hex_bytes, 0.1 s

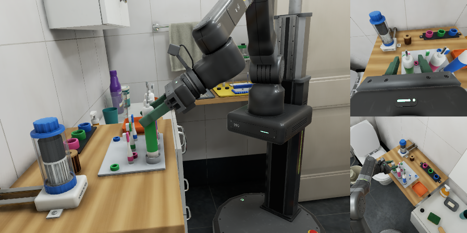R -83 188 575, -85 52 -6, -7 0 100, 52. Camera 313, -2 32 95, 100 7 0

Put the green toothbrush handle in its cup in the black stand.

8007FF8007F47FF807E0A
